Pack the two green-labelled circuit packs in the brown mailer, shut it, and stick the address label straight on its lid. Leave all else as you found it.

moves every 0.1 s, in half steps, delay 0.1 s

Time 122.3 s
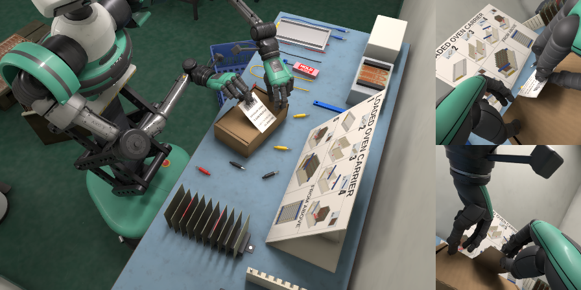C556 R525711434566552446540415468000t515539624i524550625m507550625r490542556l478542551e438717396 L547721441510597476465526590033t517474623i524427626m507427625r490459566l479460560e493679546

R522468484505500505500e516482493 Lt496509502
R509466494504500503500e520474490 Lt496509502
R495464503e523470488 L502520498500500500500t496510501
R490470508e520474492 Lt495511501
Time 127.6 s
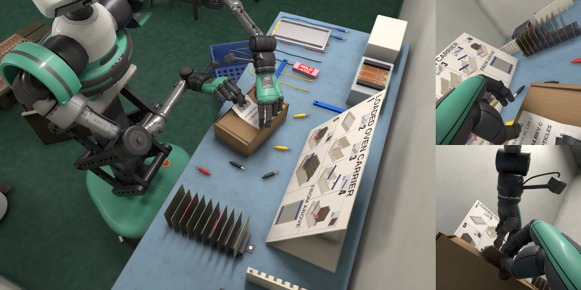C556 R520720439569542441533409473000t515539624i524550625m507550625r490542556l478542551e437718399 L536718420503597474488526596038t515480625i524427626m507427625r490459566l479460560e499680532

L498518502
L500516500
L500520500
L500520500502500500500
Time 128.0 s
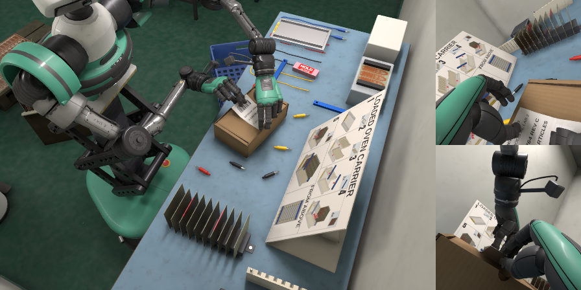C556 R519719439569542441532409473000t515539624i524550625m507550625r490542556l478542551e437718399 L536720420503597474488526596037t515479624i524427626m507427625r490459566l479460560e498681532

hold
L498516498500500500500
Lt500503501
Rt501511496i499495498m499495498r500501500 L498518498
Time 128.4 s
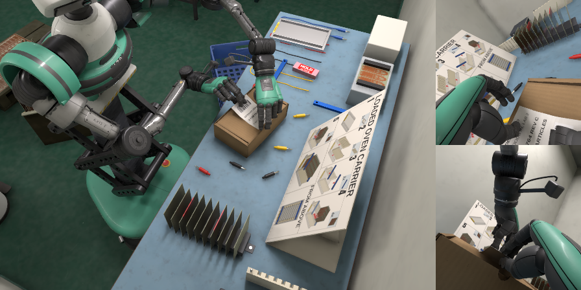C556 R519720439569542441532409473000t515539624i524550625m507550625r490542556l478542551e437718399 L536721421504597475488525596035t515477624i524427626m507427625r490459566l479460560e498681532

Rt500504499i500498499m500498499 L500522498t500503501
R500498500t500499500i500501500m500501500r500499500 L500528498
R500496498t500499500m500501500r500499500 L500532498t500504501
R502496498t500498500i500502500m500502500 L498534498
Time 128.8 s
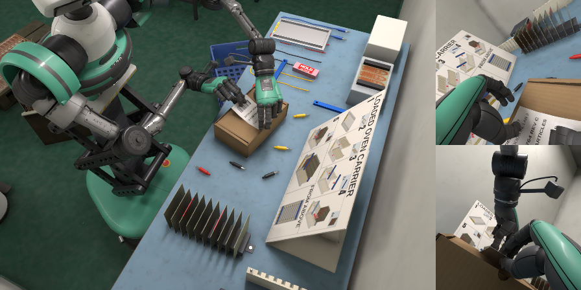C556 R519719439569542441532409473000t515538625i524551625m507551625r490543556l478542551e437718399 L536721421504597475488525596035t515477624i524427626m507427625r490459566l479460560e498681532

R502496498t500498500i500503500m500503500 Lt500505501
R502496500t499495500i500508500m500507500r500500501l500499501 Lt500506501
R497496504t499493499i500509500m500509500r500498503
R493498507t499494499r500499506l500499504e492512509 Lt500507502
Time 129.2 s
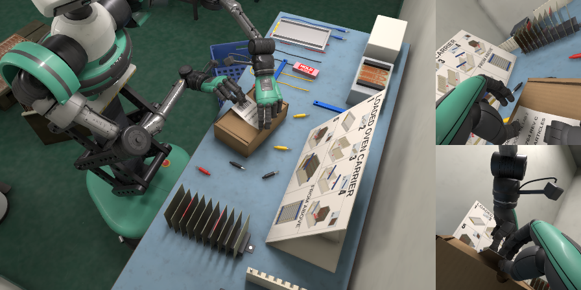C556 R519719439569542441532409473006t516534625i524555625m507555625r490542556l478541551e437718399 L536721421504597475488525596035t515477624i524427626m507427625r490459566l479460560e498681532

R490498510t499496498l501499503e485516511 Lt500507502
R487498514r500500503l501499506e487516512 L498534498t499507502
R484496517t498500499r500500502l501499504
R484496517r500500502l501500504
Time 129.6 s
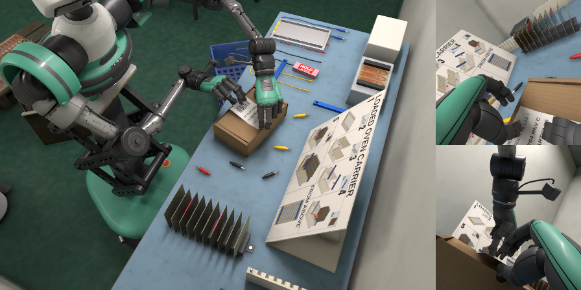C556 R518718440569542441532409473019t515527624i524561625m507562625r490541562l478539556e435720400 L536721421504597476488525596036t518478624i524427626m507427625r490459566l479460560e498681531

R484496519t499502499r500500502l500500502 Lt496508501
R483496521r500500502
R482496521t499503499r500500502 Lt494508501
R484496519t500503499 Lt492507501
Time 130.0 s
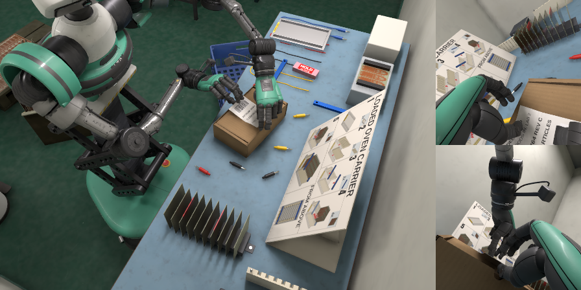C556 R516718441569541441532409473019t514528624i524561625m507562625r490540565l478539559e434721401 L536721420503597476488525596037t520479624i524427626m507427625r490459566l479460560e498681531

R489498516t500503500 Lt491507501
Rt501503501 Lt491508501
hold
Lt491509501
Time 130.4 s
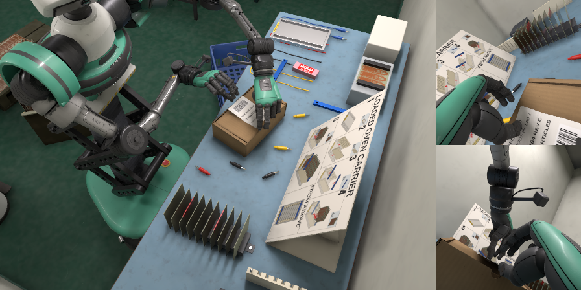C556 R513718444570542442532409473016t515531624i524561625m507562625r490540566l478539559e434721402 L535721421503597475488525596036t518477624i524427626m507427625r490459566l479460560e498681531

Lt490509501
Lt490509501
R507502495 Lt489509501
R511504494
